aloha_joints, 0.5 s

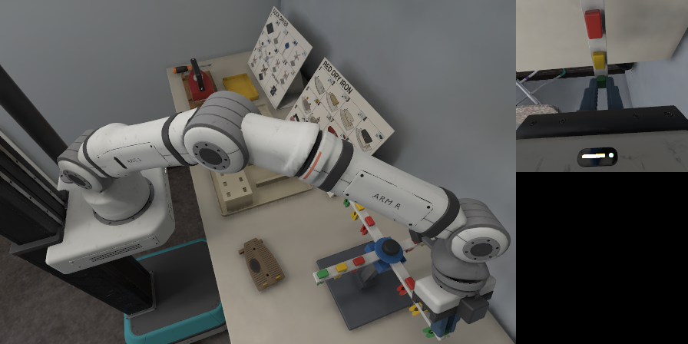R joints 38 57 52 -22 59 -119, 629 -527 241, 0 -40 -92, 100 1 -1, 13. Torso joints 569. Base. Camera 305 -519 811, 16 60 -78, 95 -31 -4
[0.656, 0.988, 0.907, -0.385, 1.021, -2.070, 0.12, 0.569, 0.000, 0.000, 0.000]

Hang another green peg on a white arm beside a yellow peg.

[0.655, 0.989, 0.905, -0.385, 1.022, -2.070, 0.25, 0.569, 0.000, 0.000, 0.000]
